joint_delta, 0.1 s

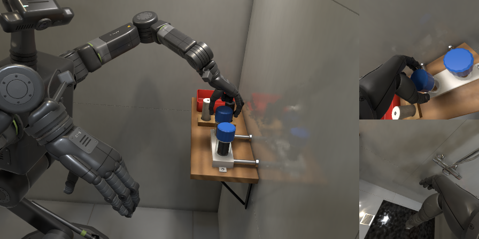R joints 129 77 -76 119 -87 98 -138, 400 -340 275, 0 0 -100, 100 0 0, 96, tips 15 -12 123, 21 106 124, 4 106 125, -13 107 122, -28 104 102. L joints 127 51 -114 100 74 -68 65, 585 277 130, -1 1 -100, -98 -22 1, 69, tips 14 -5 124, 24 -89 126, 6 -89 125, -10 -39 64, -21 -38 58. Torso joints 192. Base. Camera 592 -729 688, -14 85 -52, 98 19 6

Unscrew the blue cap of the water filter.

R500499500499500500500500 L465551543463623609154500t500500500i500500500m500499500r500500501l500500500 B500500500
